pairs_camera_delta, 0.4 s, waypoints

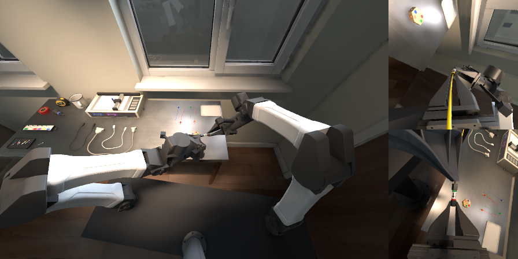R 74 20 611, -62 44 65, -28 -90 34, 12. L 15 33 587, 69 -25 68, 12 -89 -45, 8. Camera 716, 0 -58 -81

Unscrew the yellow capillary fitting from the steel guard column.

R: position x=+0 y=+5 z=-3 rotation rx=+14.9 ry=-2.6 rz=+7.4 grip=-10 | L: position x=-1 y=-1 z=-4 rotation rx=-43.3 ry=+4.9 rz=-21.6 grip=-8
